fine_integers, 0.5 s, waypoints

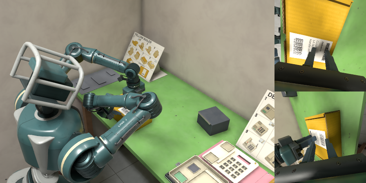R 392 34 933, 78 0 -63, -63 -3 -78, 30. L 497 48 907, 6 0 -100, 100 0 6, 28. Base. Camera -250 -874 1816, 52 63 -57, 77 -64 0
39234,3412,93341,-17194,16615,-8197,3030,49668,4799,90746,21926,21864,612,2808,0,0,0

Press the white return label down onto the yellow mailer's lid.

41348,-4519,97669,-20784,17227,-5740,3030,47098,4890,90787,22254,22234,-154,4708,-54,19,0
